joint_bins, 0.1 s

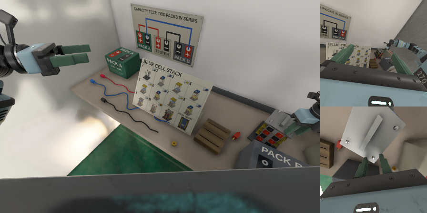R joints 100 86 -109 95 89 -72 -164, 359 -563 149, 1 1 -100, -11 -99 -1, 33. L joints 44 47 -10 113 -66 58 -23, 455 192 455, 32 -94 -7, -92 -33 23, 110. Torso joints 513. Base. Camera 97 -3 635, 66 -2 -75, -4 -100 0

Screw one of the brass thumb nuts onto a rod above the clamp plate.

131 131 132 131 128 121 128 77 128 128 128 128 128 128 128 255 128 128 128 128
